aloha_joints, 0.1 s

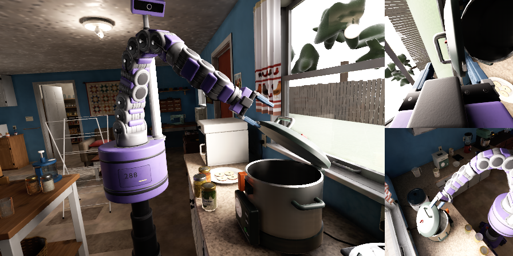R joints -39 9 4 26 83 10 -26, 441 501 477, 14 81 -57, -11 -56 -82, 81. Torso joints 352. Base. Camera 1071 46 568, -95 26 -16, 28 96 -7
[-0.676, 0.157, 0.062, 0.462, 1.452, 0.181, -0.458, 0.86, 0.352, 0.000, 0.000, 0.000]

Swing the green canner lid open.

[-0.658, 0.170, -0.029, 0.415, 1.414, 0.204, -0.208, 0.86, 0.352, 0.000, 0.000, 0.000]
